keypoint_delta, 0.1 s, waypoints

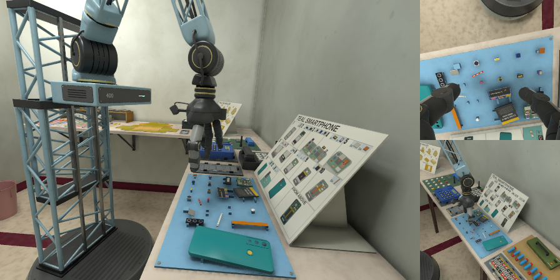R -14 185 563, 0 100 0, 27 0 96, 94, tips 0 -60 176, 30 122 159, 0 58 178, -30 125 157. Camera 314, 1 22 97, 100 -6 0

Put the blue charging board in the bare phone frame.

R500538500499500496501500504t500500500i500502498m500500500r500500500
